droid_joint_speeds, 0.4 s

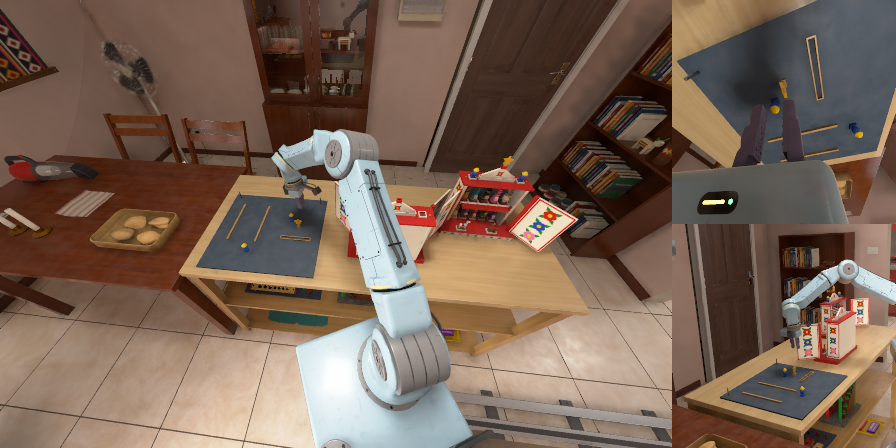R joints 5 56 27 74 -50 76 -53, 661 85 153, -11 -9 -99, -86 51 5, 20. Torso joints 586. Base. Head -19 49. Camera 14 159 771, 62 -21 -76, -32 -95 0

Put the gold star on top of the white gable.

[0.05, 0.10, 0.14, 0.16, -0.04, -0.46, 0.21, 0.72, -0.002, 0.000, 0.000, 0.000, 0.00, 0.00]
